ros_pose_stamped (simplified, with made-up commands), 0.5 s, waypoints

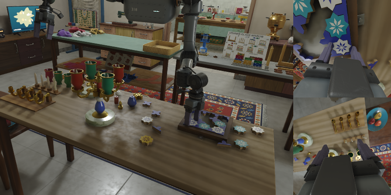R 404 -473 357, 31 -3 -95, -19 -98 -3, 94. L 405 379 42, 0 0 -100, 87 -49 0, 62. Base. Camera 1406 461 605, -86 -28 -42, -33 94 6
right_pose: {position: {x: 0.4044, y: -0.4729, z: 0.3573}, orientation: {x: 0.983, y: -0.096, z: 0.157, w: 0.001}}
right_gripper: {position: 0.0940}
left_pose: {position: {x: 0.4047, y: 0.3794, z: 0.0417}, orientation: {x: -0.862, y: -0.506, z: 0.001, w: 0.000}}
left_gripper: {position: 0.0615}
base: {forward: 0.0000, left: 0.0000, turn_left: 0.000}

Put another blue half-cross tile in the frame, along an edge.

right_pose: {position: {x: 0.4042, y: -0.4728, z: 0.3575}, orientation: {x: 0.983, y: -0.096, z: 0.157, w: 0.001}}
left_pose: {position: {x: 0.4745, y: 0.2750, z: 0.0550}, orientation: {x: -0.860, y: -0.510, z: -0.004, w: 0.001}}
left_gripper: {position: 0.0416}
